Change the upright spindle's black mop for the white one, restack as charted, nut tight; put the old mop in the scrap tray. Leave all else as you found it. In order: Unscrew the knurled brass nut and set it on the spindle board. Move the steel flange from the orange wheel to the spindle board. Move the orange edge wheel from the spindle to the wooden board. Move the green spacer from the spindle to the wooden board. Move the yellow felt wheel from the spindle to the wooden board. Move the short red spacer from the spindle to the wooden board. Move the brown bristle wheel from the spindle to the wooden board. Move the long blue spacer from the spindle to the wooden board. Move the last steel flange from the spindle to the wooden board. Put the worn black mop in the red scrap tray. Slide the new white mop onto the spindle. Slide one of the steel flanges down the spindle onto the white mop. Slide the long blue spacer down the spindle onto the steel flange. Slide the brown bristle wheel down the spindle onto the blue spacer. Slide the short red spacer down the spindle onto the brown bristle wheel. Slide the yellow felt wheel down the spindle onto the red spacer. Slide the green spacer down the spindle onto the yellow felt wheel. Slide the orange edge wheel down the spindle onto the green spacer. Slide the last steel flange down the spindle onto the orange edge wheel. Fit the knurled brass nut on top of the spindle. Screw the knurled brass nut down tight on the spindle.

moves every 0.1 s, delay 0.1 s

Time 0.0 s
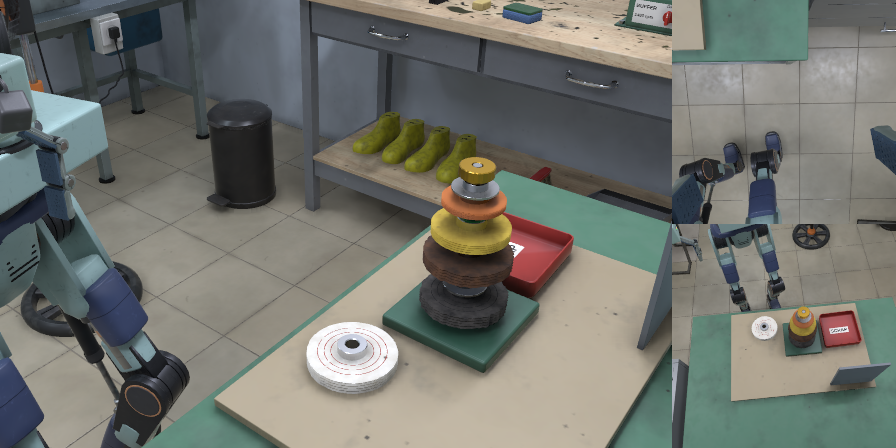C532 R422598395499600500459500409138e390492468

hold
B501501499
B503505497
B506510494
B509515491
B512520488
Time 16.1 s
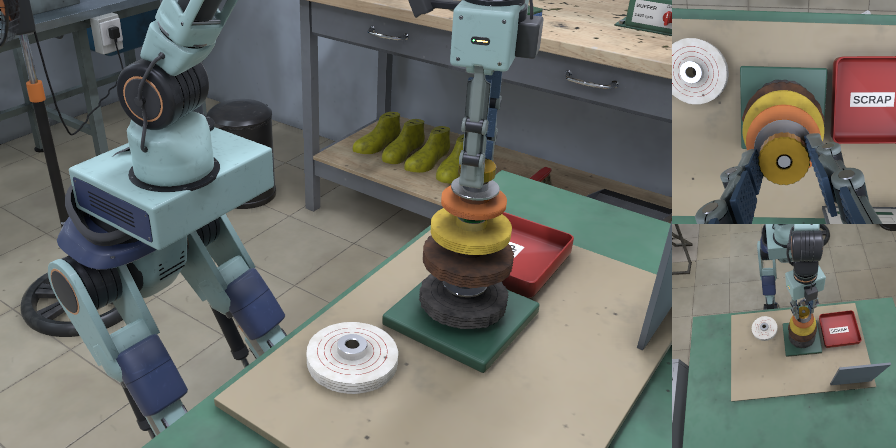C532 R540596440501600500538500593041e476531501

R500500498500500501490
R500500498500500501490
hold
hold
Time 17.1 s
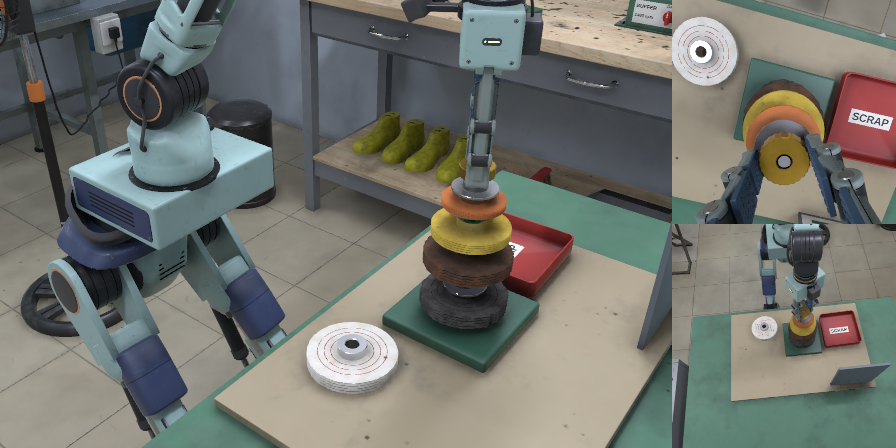C532 R540596440500600500505500600041e475531500

R500500499499444500500e492499492
R500500499499444499500
R500500499499444499500
R500500499499445499500
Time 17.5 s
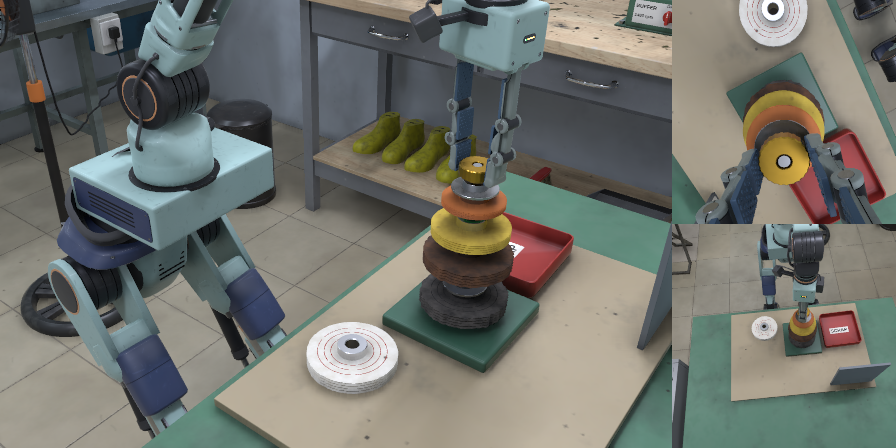C532 R540596440500600501430499571041e473531496

R500500499499445499500
R500500499499445499500
R499500499499446499500
R499500499500445499500
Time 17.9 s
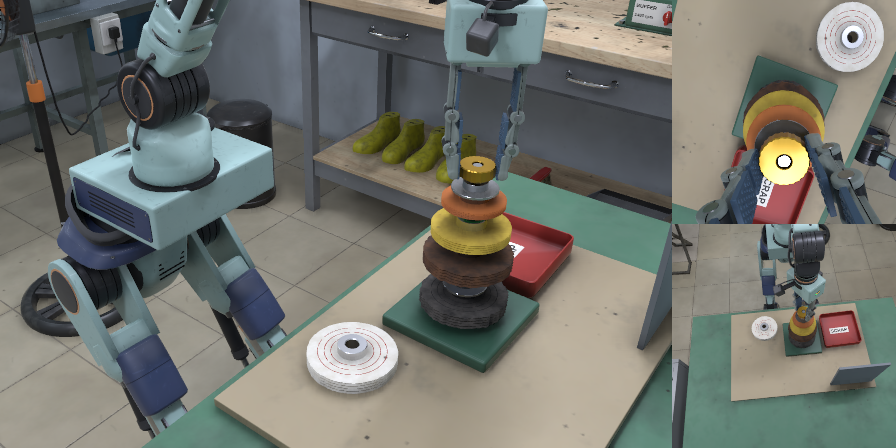C532 R540596440499600500400499496041e471531494

R499500499500445499500
R499500500500445499500
R499500499500445499500
R499500499500444500500
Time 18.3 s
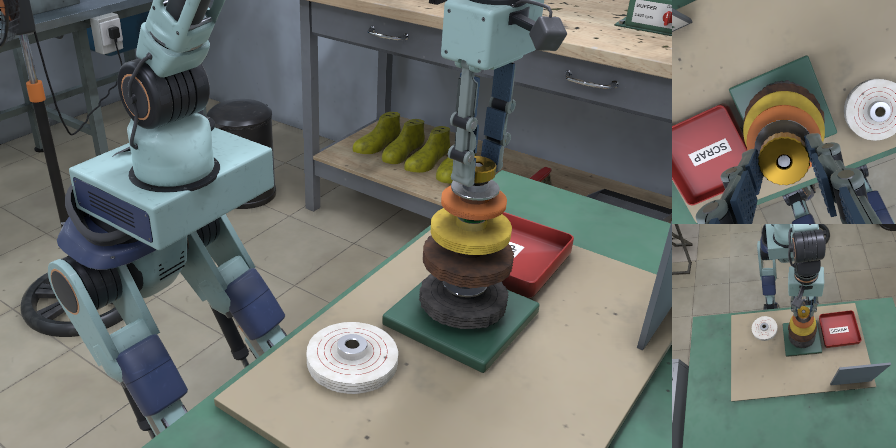C532 R540596440500600499435499424041e469531492

R499500499500445500500
R499500499500446500500
R498500499500445500500
R498500499500445500500
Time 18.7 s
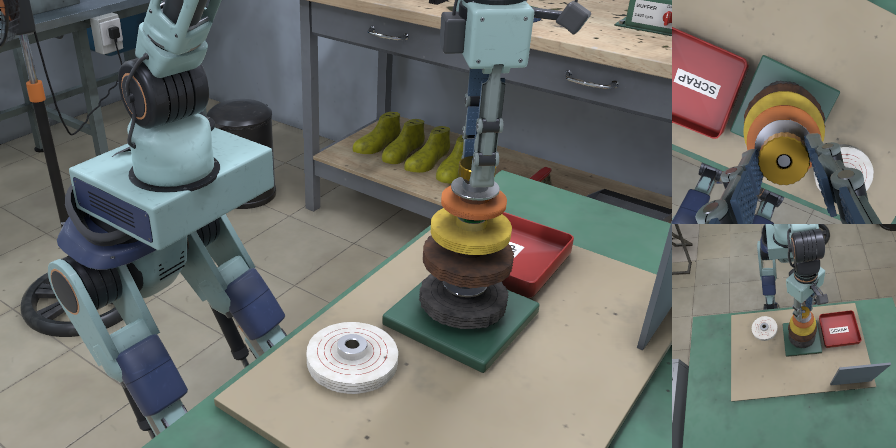C532 R540596440500600500513500401041e467531489

R498500499500445500500
R498500499499445500500
R498500499499445500500
R498500499499445500500
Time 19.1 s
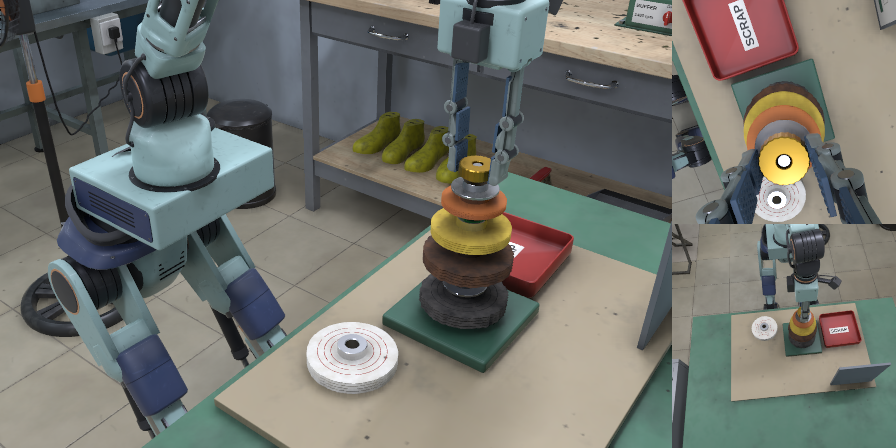C532 R540596440500600500582500443041e466531486

R498499499499445500500
R498499498499445499500
R498499498500445499500
R498499498500449499500
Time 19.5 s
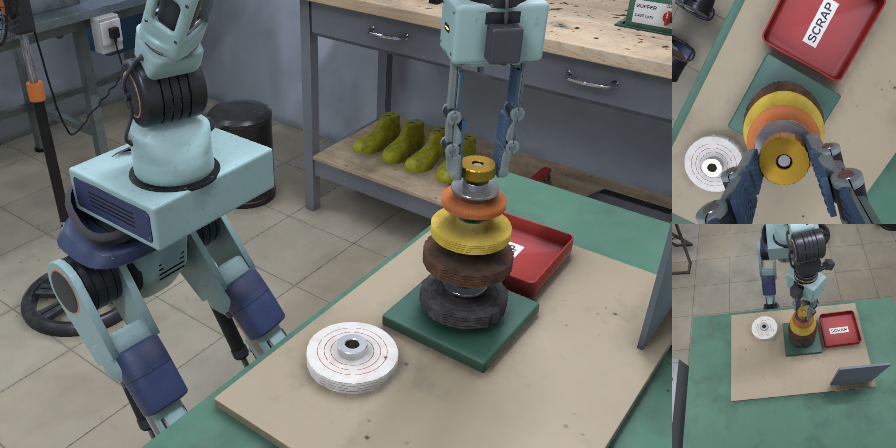C532 R540596440500600500598500521041e464532484

R498500498500468499500
R498500498500488499500
hold
hold
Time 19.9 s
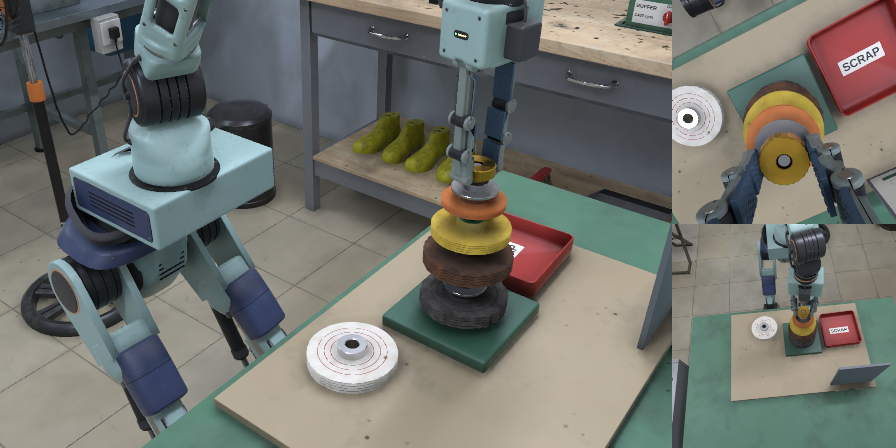C532 R540596440500600500575500566041e463533482

R500500499500500500500
hold
hold
hold
R500500500500500500500
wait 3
R500500500500500500510
hold
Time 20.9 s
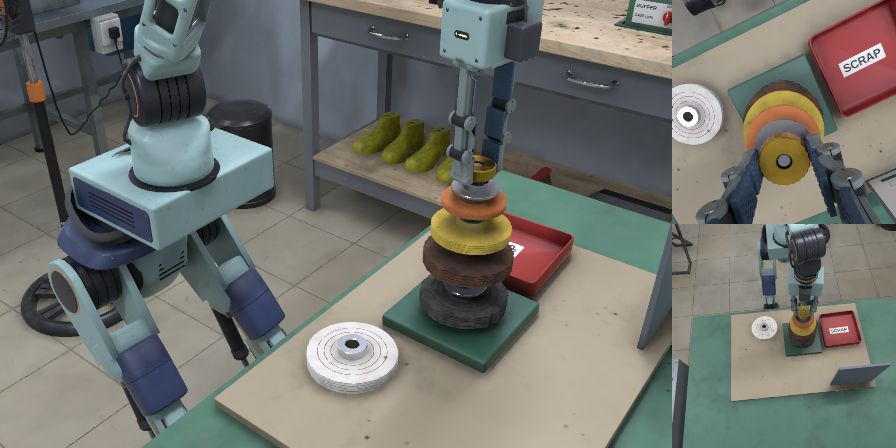C532 R540596440500600500575500566041e463533482

hold
R500500500
hold
R500500500500516500500
R499500499501539500500
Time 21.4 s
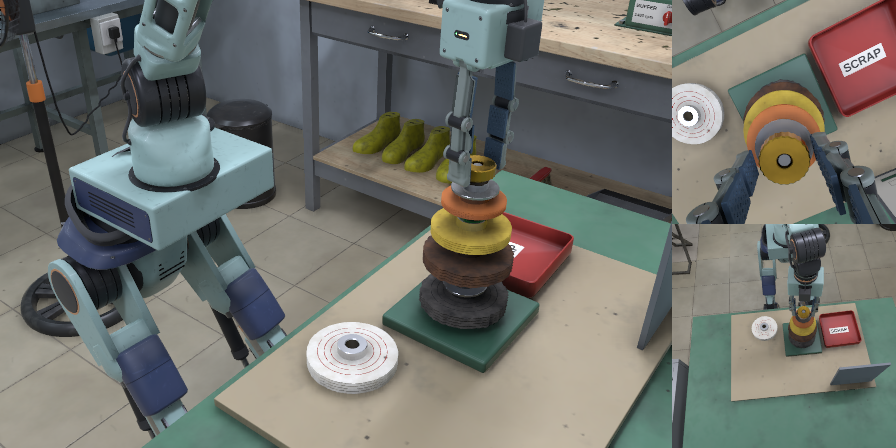C532 R540596440500600500575500567051e463533482

R499500499501551500500
R499500499500555500500
R500500500500556500500
R500500500500555500500
